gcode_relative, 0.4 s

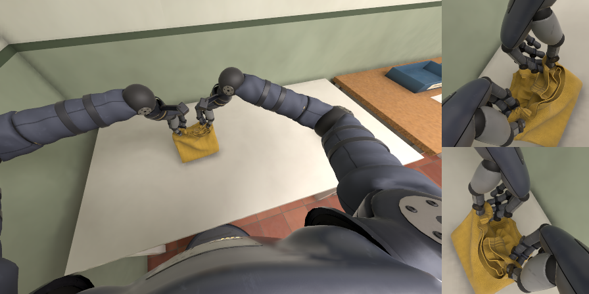R 530 -56 160, -13 -1 -99, 77 63 -11, 1, tips 16 43 122, 21 58 125, 5 59 124, -13 55 122, -27 57 109. L 520 51 159, -14 1 -99, -89 43 12, 3, tips 16 -40 123, 21 -59 125, 4 -57 125, -13 -54 122, -27 -56 110. Base. Head -13 55. Camera 120 -16 597, 55 -13 -82, -23 -97 0

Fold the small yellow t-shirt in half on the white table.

T1 G91 G1 X44.4 Y5.0 Z-11.4 A0.0 B0.6 C-0.5 S0.0
T2 G91 G1 X43.2 Y6.1 Z-12.1 A-0.1 B1.0 C0.0 S0.0
